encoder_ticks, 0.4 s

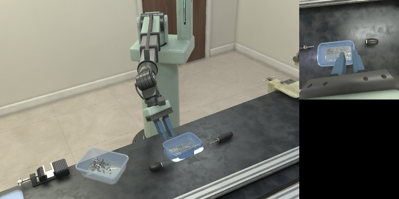R joints -17 91 141 141 20 -65 140, 873 317 86, 34 43 -84, 79 -62 0, 22. Camera 1733 593 792, -80 -31 -52, -32 94 -7
1859,3087,141,141,2280,1311,3646,22

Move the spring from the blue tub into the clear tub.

1828,3078,147,147,2223,1261,3678,22
